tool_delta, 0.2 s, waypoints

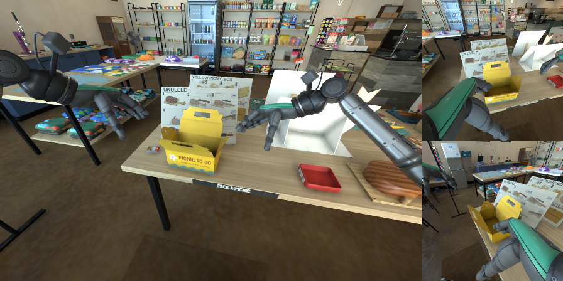R 129 266 392, -51 79 -33, -54 0 84, 96, tips 15 -12 123, 21 106 124, 4 106 125, -13 107 122, -28 104 102. L -203 211 369, 57 82 -6, -11 0 -99, 96, tips 15 12 123, 21 -106 124, 4 -106 125, -13 -107 122, -28 -104 102. Base. Camera 532, 1 59 81, 100 -2 0

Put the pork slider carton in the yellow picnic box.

R499499499499500500500t500500500i500500500m500500500r500500500l500500500 L503501500500500500500 B508475492
